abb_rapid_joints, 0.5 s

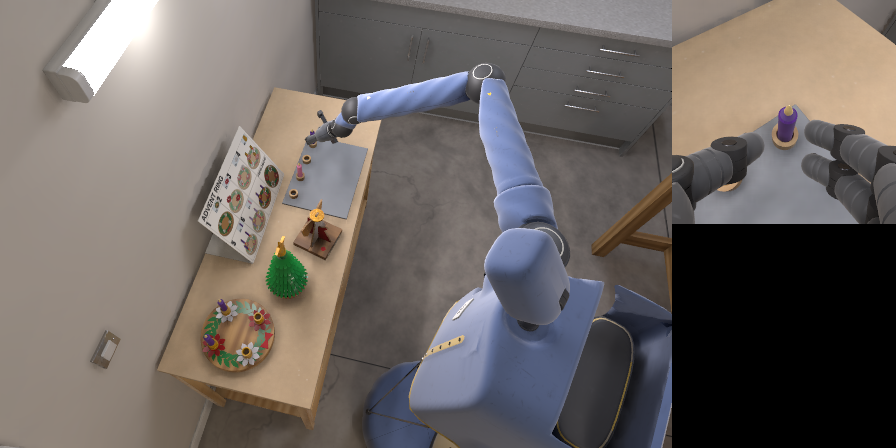R joints 96 59 -120 90 -41 -28 -132, 938 -593 119, 58 -25 -78, -39 -92 0, 32, tips 0 -28 177, 15 26 178, -15 26 178. Torso joints 819. Base. Camera 244 424 1576, 25 -42 -87, -85 -52 1
MoveAbsJ [96.3,58.7,-119.9,90.0,-40.8,-27.9,-131.7], vmax, fine, tool0;
g_MoveTo 31.8;
Set_thumb [0.0,-28.1,176.8];
Set_index [15.2,26.1,178.4];
Set_middle [-15.2,26.2,177.8];
Set_torso [819.1];
Set_base [0.0,0.0,0.0];

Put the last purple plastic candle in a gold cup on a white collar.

MoveAbsJ [93.5,56.5,-120.0,84.7,-37.3,-25.7,-134.1], vmax, fine, tool0;
g_MoveTo 31.7;
Set_thumb [0.0,-28.2,176.8];
Set_index [15.2,26.2,178.3];
Set_middle [-15.2,25.7,177.8];
